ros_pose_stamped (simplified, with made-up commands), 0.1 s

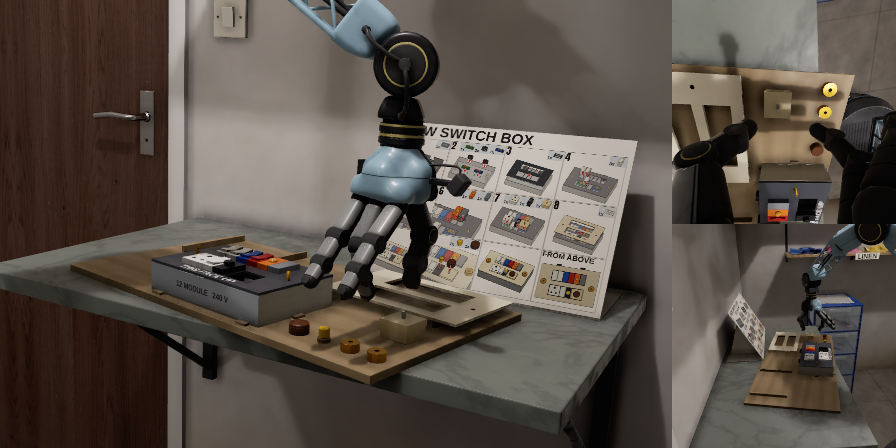R 589 -549 92, -4 1 -100, -98 22 4, 71, tips 0 -49 176, 30 125 157, 0 46 178, -30 123 159. Camera -355 -970 374, 86 46 -20, 48 -88 4
pose: {position: {x: 0.5893, y: -0.5485, z: 0.0920}, orientation: {x: 0.625, y: -0.780, z: -0.014, w: 0.011}}
gripper: {position: 0.0714}
thumb: {thumb_x: 0.0000, thumb_y: -0.0488, thumb_z: 0.1757}
index: {index_x: 0.0303, index_y: 0.1246, index_z: 0.1568}
middle: {middle_x: 0.0000, middle_y: 0.0459, middle_z: 0.1782}
ring: {ring_x: -0.0303, ring_y: 0.1229, ring_z: 0.1587}

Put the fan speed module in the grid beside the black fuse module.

pose: {position: {x: 0.5936, y: -0.5671, z: 0.0748}, orientation: {x: 0.625, y: -0.780, z: -0.009, w: 0.011}}
gripper: {position: 0.0713}
thumb: {thumb_x: 0.0000, thumb_y: -0.0484, thumb_z: 0.1757}
index: {index_x: 0.0303, index_y: 0.1242, index_z: 0.1573}
middle: {middle_x: 0.0000, middle_y: 0.0463, middle_z: 0.1784}
ring: {ring_x: -0.0303, ring_y: 0.1253, ring_z: 0.1563}
